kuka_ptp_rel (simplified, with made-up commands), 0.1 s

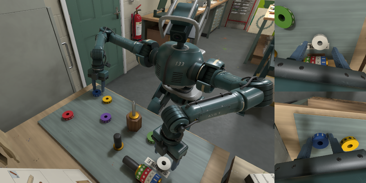R joints 131 64 -124 117 -79 77 -155, 427 -282 897, 19 5 -98, -39 92 -3, 47. L joints 122 39 -122 78 116 -85 21, 536 268 924, 1 0 -100, 17 99 0, 70. Torso joints 245. Base. Camera 820 386 1456, -59 -53 -62, -67 74 0

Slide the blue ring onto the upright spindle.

R: GRIP(46.1)
